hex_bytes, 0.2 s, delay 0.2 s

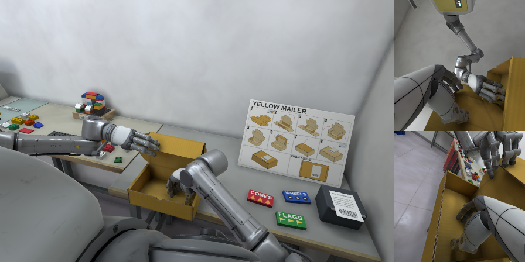R -26 619 580, 0 100 0, -77 0 64, 48, tips 13 18 134, 25 82 135, 6 83 135, -12 84 132. L -136 479 660, 86 49 12, -42 57 70, 54, tips 12 -13 134, 26 -80 135, 6 -86 135, -12 -84 132. Base. Camera 1437, 3 50 86, 100 -6 0

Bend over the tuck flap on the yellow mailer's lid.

80080080080080080090E8008227FC7FF7F27F18008008008008008008008008008008008009AB7FF7EE800800800800800800800800800800800800800
